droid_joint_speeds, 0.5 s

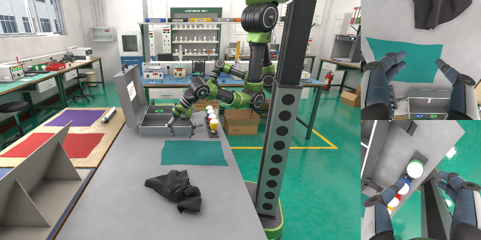R joints 6 -25 133 35 -88 122, 331 -185 169, -1 0 -100, -54 -84 0, 67, tips 0 -43 145, 12 42 146, -12 42 146. L joints 45 -8 121 20 -77 151, 372 461 178, 2 0 -100, 97 25 2, 60, tips 0 39 146, 12 -38 147, -12 -38 147. Torso joints 736. Base. Camera 119 1344 634, 26 -88 -39, -96 -28 -1

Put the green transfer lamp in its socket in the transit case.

[0.00, 0.02, 0.04, 0.00, -0.04, 0.03, 0.47, 0.000, 0.000, 0.000, 0.000, 0.000, 0.000, 0.000, 0.000, 0.000, 0.00, 0.02, 0.03, 0.00, -0.05, 0.01, 0.53, 0.000, 0.000, 0.000, 0.000, 0.000, 0.000, 0.000, 0.000, 0.000, -0.028, 0.000, 0.000, 0.000]
